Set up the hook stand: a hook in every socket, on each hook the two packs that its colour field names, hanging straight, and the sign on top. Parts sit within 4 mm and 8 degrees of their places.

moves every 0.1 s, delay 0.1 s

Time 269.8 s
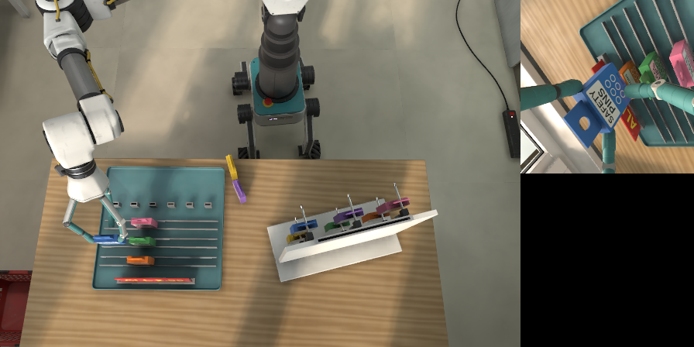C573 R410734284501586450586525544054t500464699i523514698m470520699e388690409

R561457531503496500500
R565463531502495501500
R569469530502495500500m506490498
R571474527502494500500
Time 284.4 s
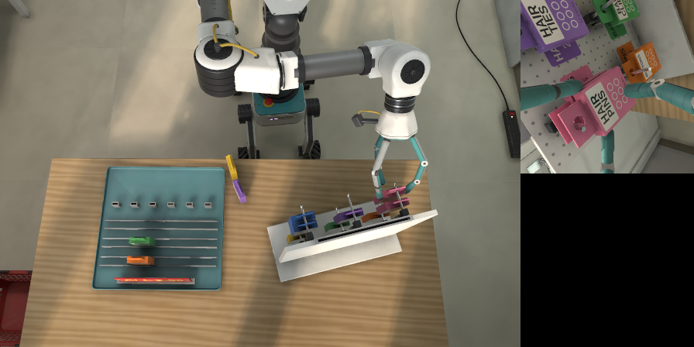C573 R577723306507576436572541556055t500463699i523513698m468519699e481676360

R501500500
hold
hold
hold
Rt500505500m505493499
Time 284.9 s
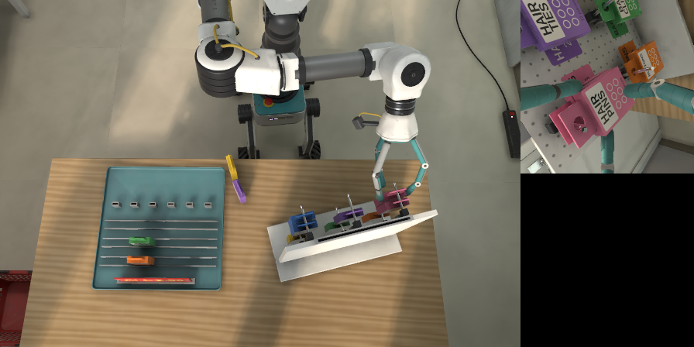C573 R577723305507576435572541556055t500463699i523513698m468519699e481676360

Rt500502500m502498500
Rt500499500m499500500
Rt500499500i501501500m499501500
R501499501t500498500i502501500m499501500
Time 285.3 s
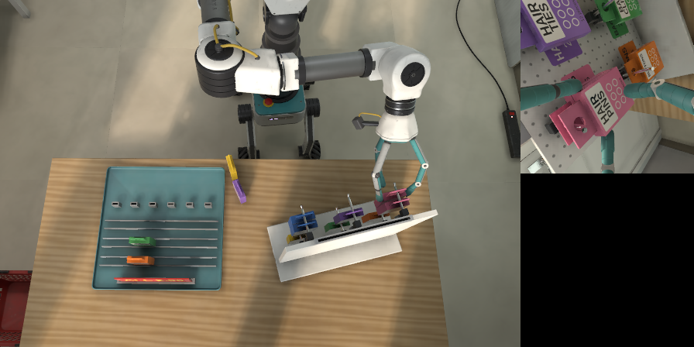C573 R577723305507576435572541556057t500462699i523514698m466520700e481676360

Rt500498500i503502500m498501500
Rt500494500i507504501m495502500
Rt500495500i511506501
Rt500498500i510506501m498500500
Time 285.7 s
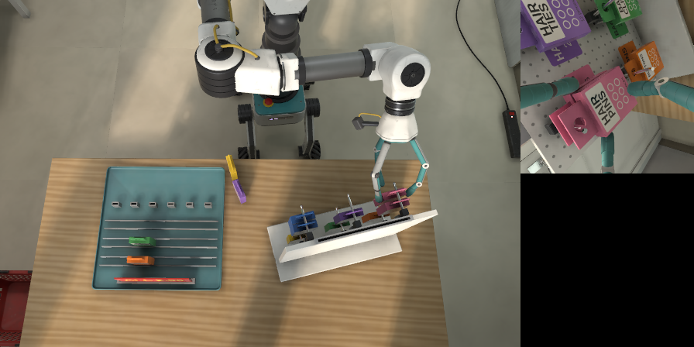C573 R577723305507576435572541556067t500457699i529517698m463522700e481676360

hold
hold
hold
R499499509
R495499518
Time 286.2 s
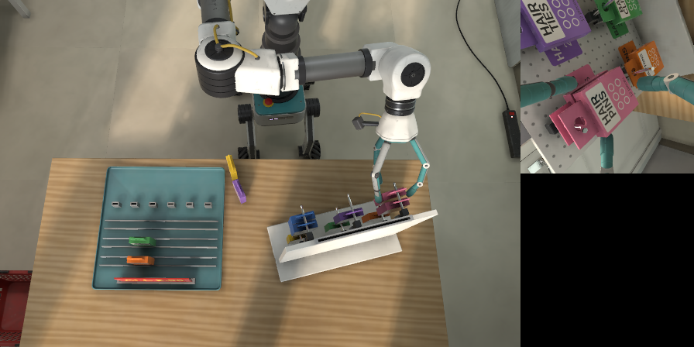C573 R577723305507576435572541556074t500457699i537521699m462522700e481676360

R484501528e482498499
R471503531500501499500e470498499
R453508520501502499500
R438512506502503499500
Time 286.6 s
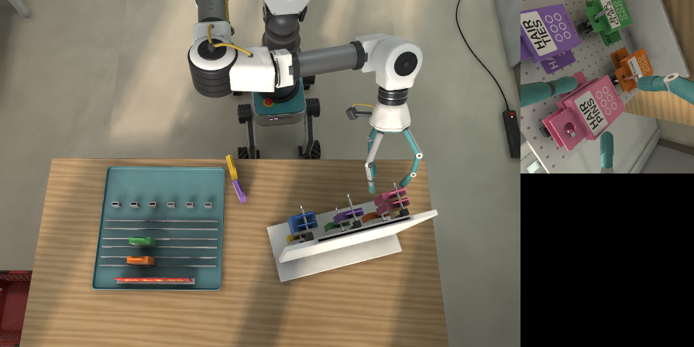C573 R573724312507576435572541556074t500457699i537521699m462522700e476676360

R428516494503504499500
R425516490
R425515490502504499500
R425515491502503499500e430514518
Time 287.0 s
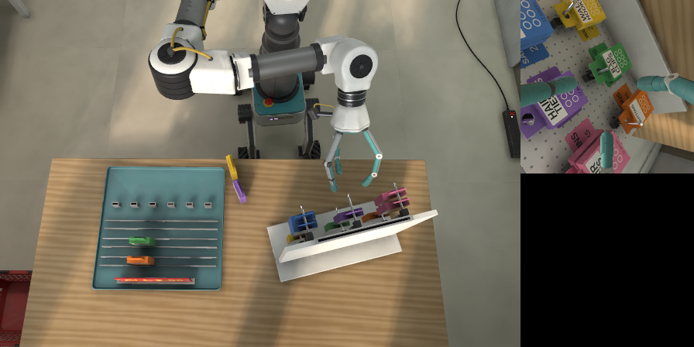C573 R550728312506577436575539554074t500457699i537521699m462522700e454680361

R425515490502504499500e431513523
R425515490502504499500e431514528
R425515490502504499500e435514532
R425516490502504499500
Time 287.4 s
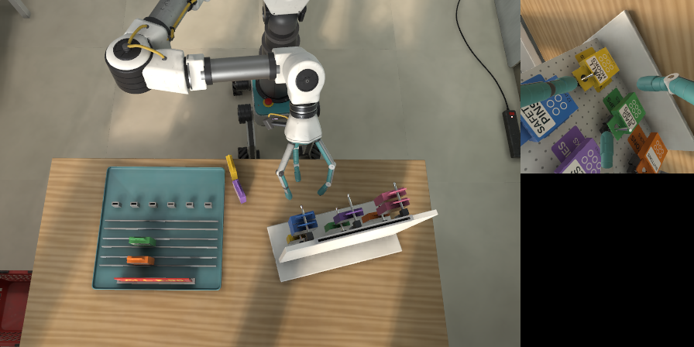C573 R524734309505578438577536552074t500457699i537521699m462522700e430684368

R425515490
R426515490501503499500
R426515490501504499500
R425515490502504499500
